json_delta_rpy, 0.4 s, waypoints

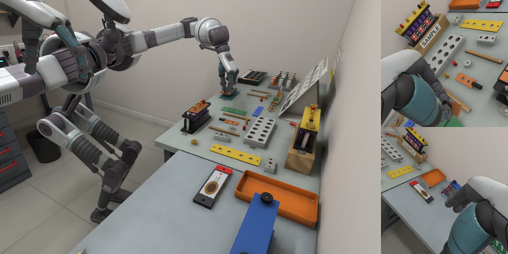R 340 -542 1161, 1 0 -100, 100 1 1, 119, tips 21 -14 152, 30 130 154, 6 130 155. L 706 91 938, -2 7 -100, -72 69 6, 0, tips 21 -46 153, 24 -73 155, 9 -56 79. Base. Camera 733 -971 1296, -16 86 -49, 98 20 2

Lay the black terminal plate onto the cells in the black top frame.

{"right": {"position": {"x": 0.1, "y": 0.2, "z": -0.1}, "thumb": {"thumb_x": 0.0, "thumb_y": 0.1, "thumb_z": 0.0}}, "left": {"position": {"x": -55.3, "y": -87.0, "z": -0.3}, "rotation": {"roll": 0.5, "pitch": 0.9, "yaw": -10.2}, "thumb": {"thumb_x": 3.0, "thumb_y": -13.0, "thumb_z": -4.0}, "index": {"index_x": 1.9, "index_y": 12.5, "index_z": -4.8}, "middle": {"middle_x": 0.0, "middle_y": 0.9, "middle_z": 0.5}}, "base": {"forward": 0.1, "left": 0.1, "turn_left": 0.0}}
